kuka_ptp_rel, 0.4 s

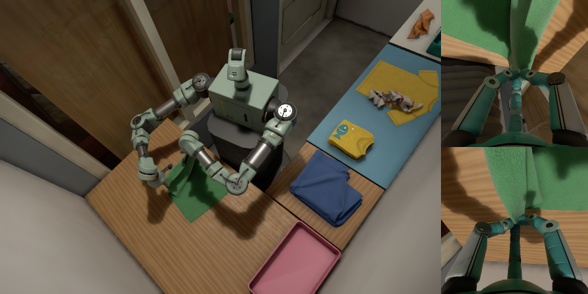R joints 77 38 -74 92 127 -135 64, 524 -255 917, -6 -15 -99, 79 60 -14, 1, tips 0 -8 145, 15 7 145, 0 1 145. L joints 80 -4 -77 107 -128 107 24, 312 -172 975, -13 -28 -95, 63 -76 14, 4, tips 0 19 144, 5 3 146, -5 2 146. Torso joints 360. Base. Camera 674 438 2204, -32 -35 -88, -50 85 -16

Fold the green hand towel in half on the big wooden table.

R: PTP_REL {A1 -3.09, A2 -4.45, A3 3.94, A4 -2.97, A5 -3.69, A6 1.47, A7 -0.88}
R: GRIP(27.1)
L: PTP_REL {A1 2.38, A2 4.36, A3 -4.11, A4 2.48, A5 -0.02, A6 2.39, A7 -2.11}
L: GRIP(30.3)
